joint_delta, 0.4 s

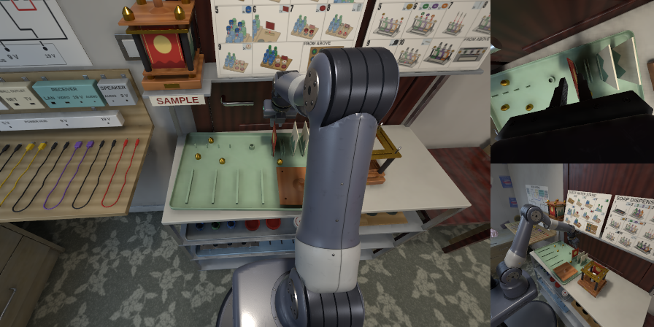R joints 0 38 76 -2 45 5, 633 -4 153, 35 -3 -94, -7 -100 0, 21. Torso joints 492. Base. Camera 17 149 691, 62 -4 -78, -6 -100 0

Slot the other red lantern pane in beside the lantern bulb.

R500519514499466502501 B500500500
